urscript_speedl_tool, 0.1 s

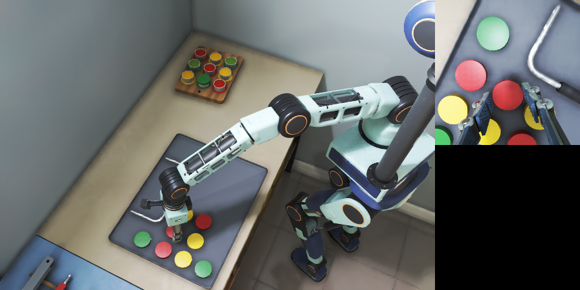R -139 1263 549, -9 100 -3, -32 0 95, 52. Base. Camera 2072, 0 82 57, 100 0 0

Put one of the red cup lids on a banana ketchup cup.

speedl(in_tool([0.010, -0.001, -0.111, 0.00, 0.00, 0.00]), a=5)
rq_move(165)
set_base([0.000, 0.000, 0.00])
